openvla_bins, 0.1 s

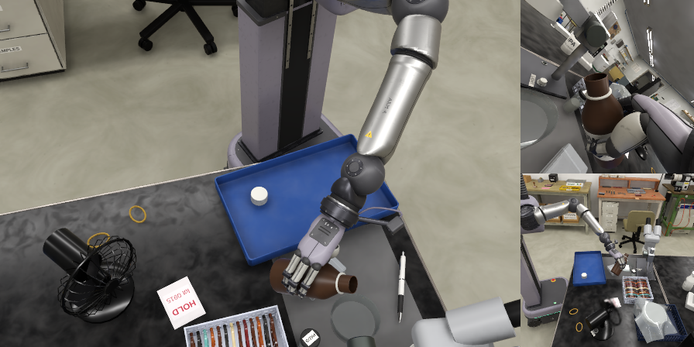R 82 180 846, -20 77 60, -59 39 -70, 50, tips 13 8 105, 18 68 105, 3 72 105, -10 70 102. Camera 880, 1 -58 -82

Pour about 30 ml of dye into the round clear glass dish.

128 129 128 131 124 131 110 128 128 128 128 128 128 128 128 128 128 128 128
